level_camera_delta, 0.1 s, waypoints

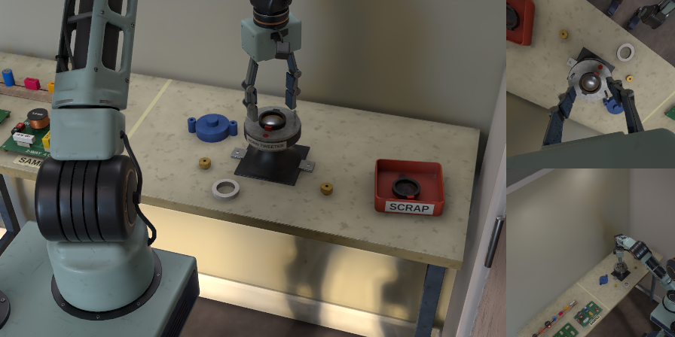R 17 799 1139, 0 100 0, -88 0 -47, 72. Base. Camera 944, -2 64 76, 100 2 0

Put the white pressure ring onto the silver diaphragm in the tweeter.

R497471495502485498500 B500500500
